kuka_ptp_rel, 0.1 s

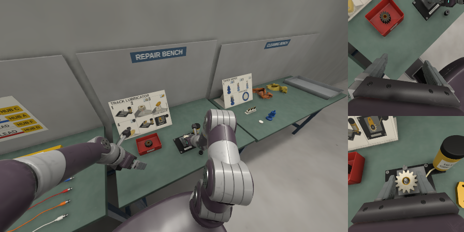R joints 31 2 66 98 137 36 13, 452 -325 60, 74 2 -67, 2 -100 0, 55. L joints -21 -8 10 131 29 32 126, 327 26 225, 19 -34 -92, -80 -59 6, 94. Torso joints 713. Base. Camera 17 -35 735, 68 -30 -67, -40 -92 0

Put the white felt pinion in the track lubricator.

R: PTP_REL {A1 0.01, A2 0.37, A3 0.46, A4 -0.37, A5 0.39, A6 0.35, A7 -0.51}
R: GRIP(45.4)
